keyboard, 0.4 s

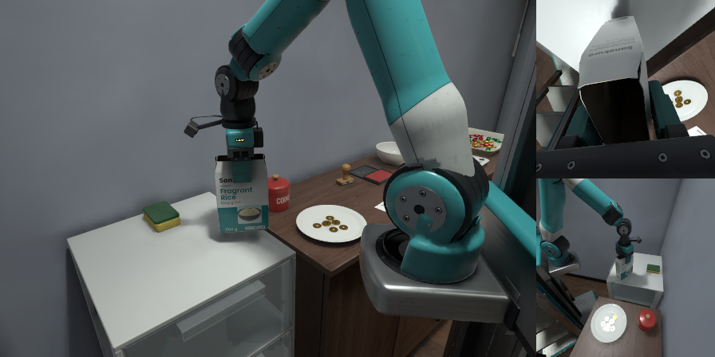R -64 293 679, 0 100 0, -10 0 100, 47. Camera 1343, -1 42 91, 100 2 0

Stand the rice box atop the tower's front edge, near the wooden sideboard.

> d15 s36 q16 x4
